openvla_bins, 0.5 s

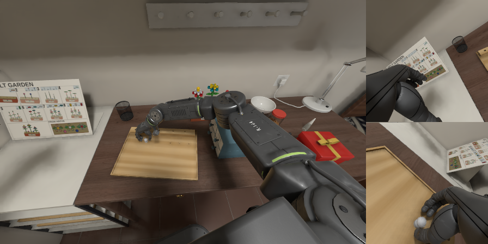R -197 87 689, 0 70 72, -100 -4 5, 30, tips 12 18 105, 20 61 105, 5 61 105, -8 34 56, -18 33 50. L -458 37 296, 0 70 72, 36 67 -65, 81, tips 13 10 103, 18 -89 104, 3 -90 105, -11 -90 102, -24 -88 86. Base. Head -21 46. Camera 592, 0 -70 -72

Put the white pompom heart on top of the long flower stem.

129 132 132 128 128 128 95 128 128 128 128 128 128 128 128 128 128 128 128 128 128 128 128 128 128 128 128 128 255 128 128 128 128 128 128 128 128 128 128 128 128 128 128 128 128 128 128 128 128
